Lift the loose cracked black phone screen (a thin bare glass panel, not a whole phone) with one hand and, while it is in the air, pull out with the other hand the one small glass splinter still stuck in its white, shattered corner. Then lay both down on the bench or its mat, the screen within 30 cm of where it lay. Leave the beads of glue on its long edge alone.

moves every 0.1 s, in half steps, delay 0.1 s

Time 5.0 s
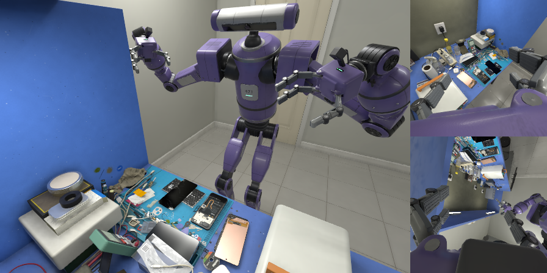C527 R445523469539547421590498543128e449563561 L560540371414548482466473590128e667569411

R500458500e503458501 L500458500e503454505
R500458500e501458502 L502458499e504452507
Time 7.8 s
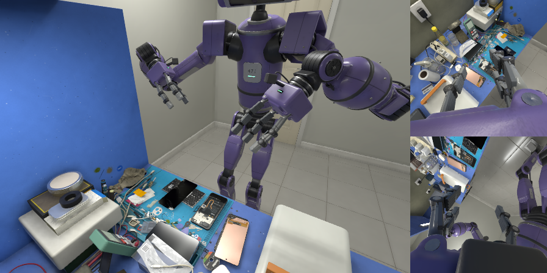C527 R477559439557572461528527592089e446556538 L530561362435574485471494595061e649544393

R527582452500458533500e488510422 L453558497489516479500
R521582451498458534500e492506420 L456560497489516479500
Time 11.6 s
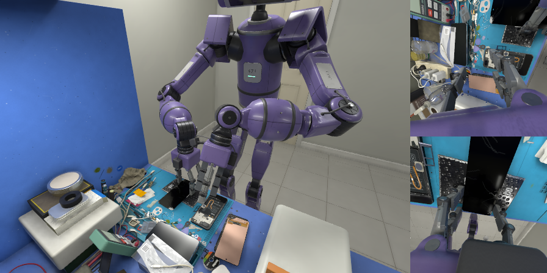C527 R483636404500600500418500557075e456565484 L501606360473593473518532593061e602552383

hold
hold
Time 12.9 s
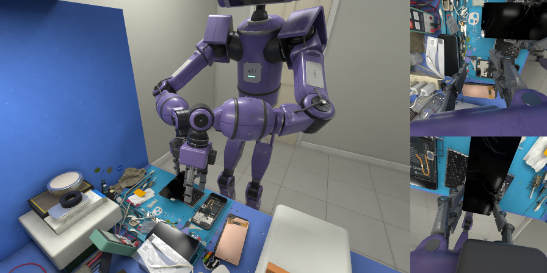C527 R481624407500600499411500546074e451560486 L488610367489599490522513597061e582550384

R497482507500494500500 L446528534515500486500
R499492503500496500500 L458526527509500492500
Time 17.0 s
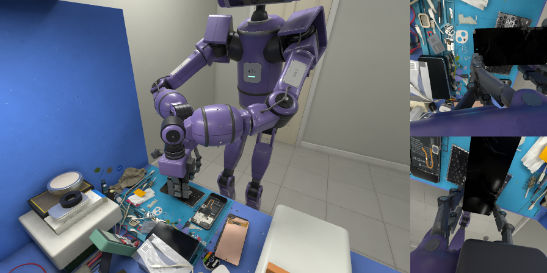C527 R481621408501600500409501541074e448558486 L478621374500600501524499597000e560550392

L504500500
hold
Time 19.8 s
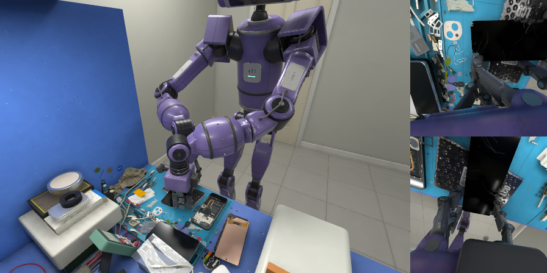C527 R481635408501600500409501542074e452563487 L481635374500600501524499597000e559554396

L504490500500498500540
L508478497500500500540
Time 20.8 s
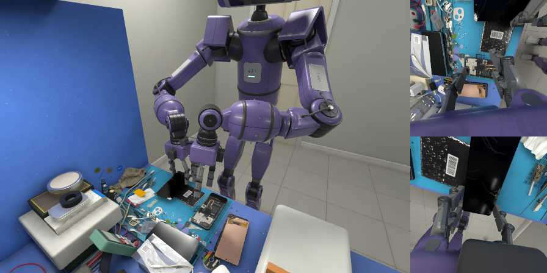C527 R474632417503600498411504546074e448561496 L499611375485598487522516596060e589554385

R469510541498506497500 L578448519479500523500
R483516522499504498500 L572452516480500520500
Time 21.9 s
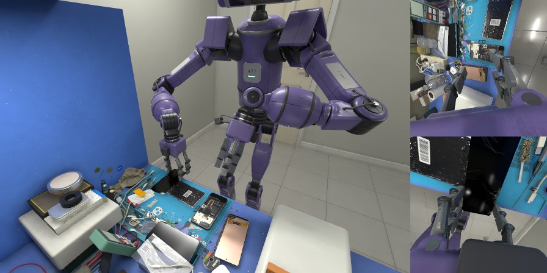C527 R468636425505600496414506550074e445559508 L519597380466589468517539591060e622552386

R503500505
R503500505
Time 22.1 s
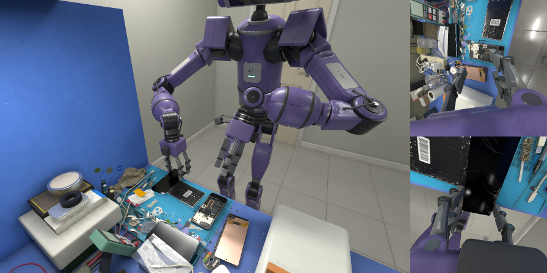C527 R469636425505600496414506550074e445559508 L518597380466589468517539591060e622552386

R503502505
hold
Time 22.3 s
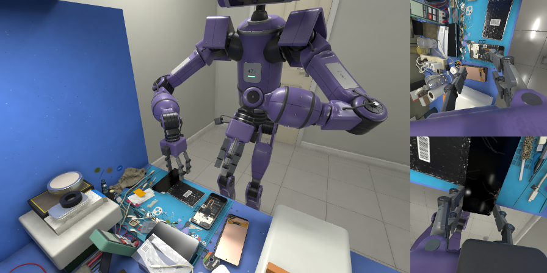C527 R469636426505600496414506550074e445559508 L518597380466589468517539591060e622552386

hold
hold
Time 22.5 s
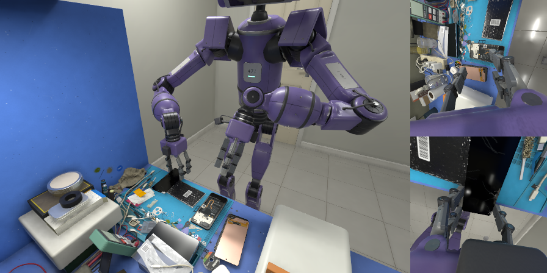C527 R469636426505600496414506550074e445559509 L518597380466589468517539591060e622552386

R500500500502500499513
hold
hold
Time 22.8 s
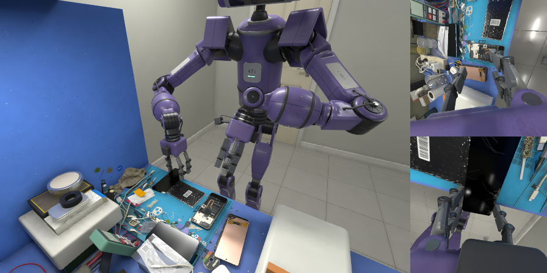C527 R469636426505600496414506550074e445559509 L518597380466589468517539591060e622552386

hold
hold
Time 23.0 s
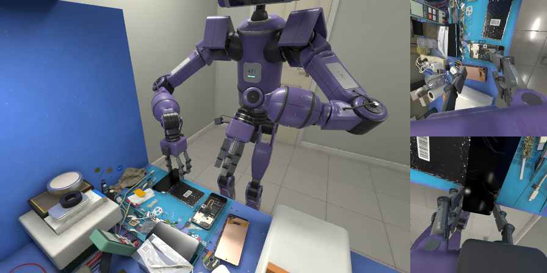C527 R469636426505600496414506550079e445559509 L518597380466589468517539591060e622552386

hold
hold
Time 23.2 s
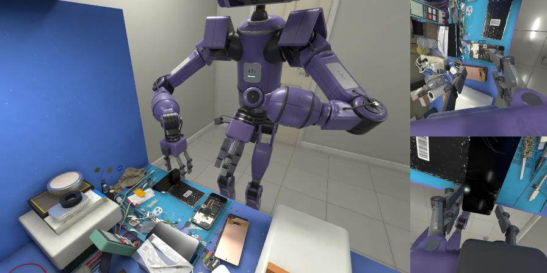C527 R469636426505600496414506550087e445559508 L518597380466589468517539591060e622552386

R500490500
R500478500
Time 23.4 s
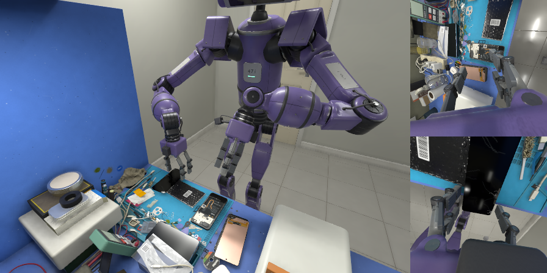C527 R469636426505600496414506550087e445559508 L518597380466589468517539591060e622552386

R501460502e493490504
R504450507498500501500
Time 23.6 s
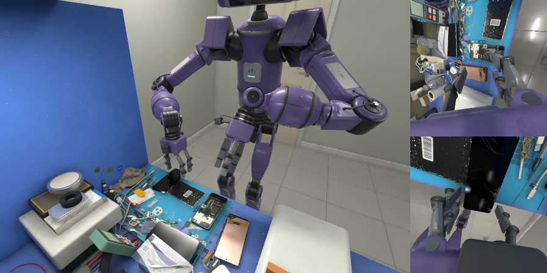C527 R469633426505600496414506550087e444558508 L518597380466589468517539591060e622552386

R515446516489500505500
R528450529480500510500
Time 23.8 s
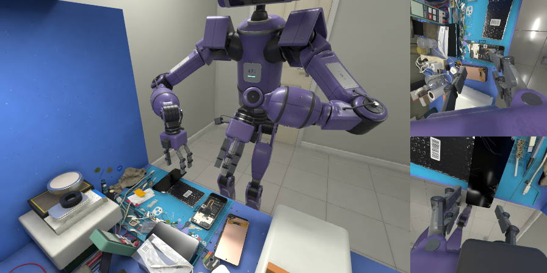C527 R470626427504600494414507550087e443557510 L518597380466589468517539591060e622552386

R535450540474500514500
R540452544472500515500
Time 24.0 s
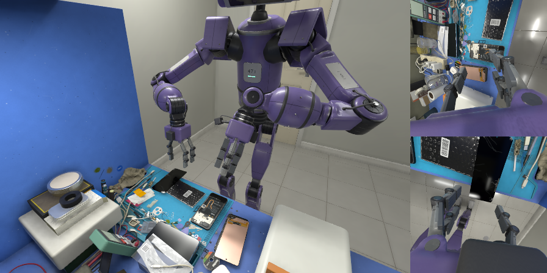C527 R473621431500599485413507549087e442555515 L518597380466589468517539591060e622552386

R540456544474500514500
R536460539475500513500e510498560
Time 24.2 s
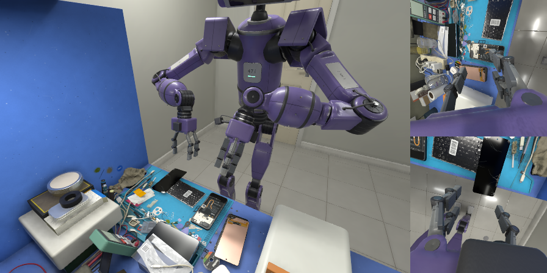C527 R478615436494597475413507548087e441553523 L518597380466589468517539591060e622552386

R527470528482500509500e512502545
R516482518490500506500
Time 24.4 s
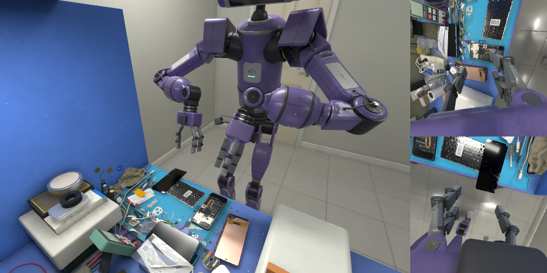C527 R481611440490594466413508548087e442553530 L518597380466589468517539591060e622552386

R507492507495500503500
hold
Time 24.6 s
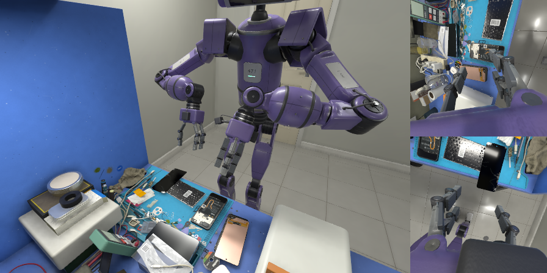C527 R483609441488592463412507548087e443553533 L518597380466589468517539591060e622552386

hold
hold
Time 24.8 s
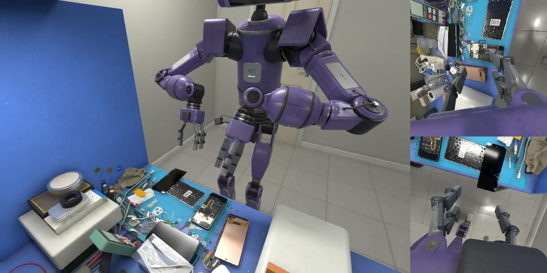C527 R483609441488592463412508548087e443553534 L518597380466589468517539591060e622552386

hold
hold
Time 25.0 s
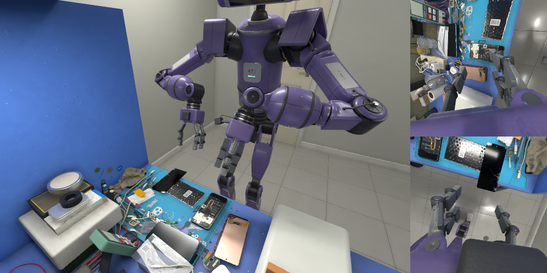C527 R483609441488592463412508548087e443553534 L518597380466589468517539591060e622552386

hold
hold
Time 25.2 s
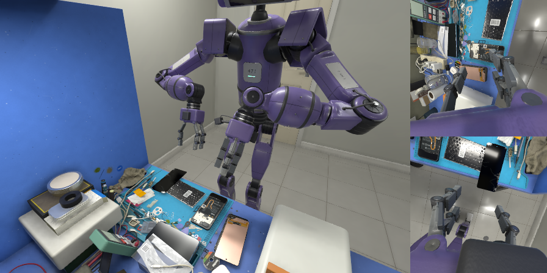C527 R483609441488592463412508548087e443553534 L518597380466589468517539591060e622552386

hold
hold
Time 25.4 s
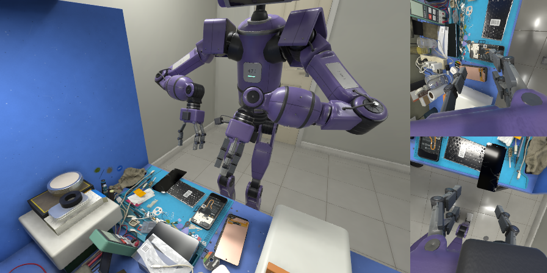C527 R483609441488592463412508548087e443553534 L518597380466589468517539591060e622552386

done
